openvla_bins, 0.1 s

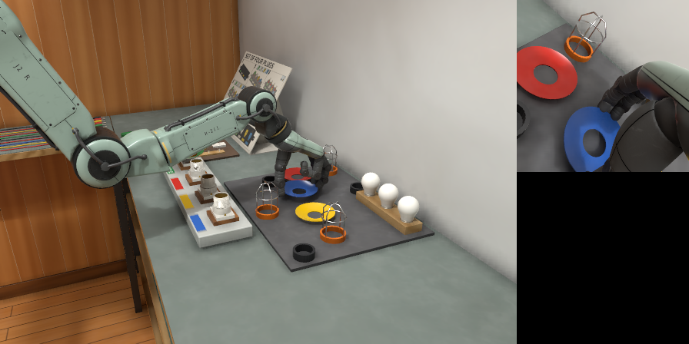R 104 34 1114, 2 92 39, 90 -19 39, 84, tips 19 4 149, 31 107 150, 8 107 150, -13 49 71. Base. Camera 512, -3 -92 -39

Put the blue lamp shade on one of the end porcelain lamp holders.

122 117 118 128 128 128 153 128 128 128 128 127 128 128 128 128 128 128 127 128 128 128
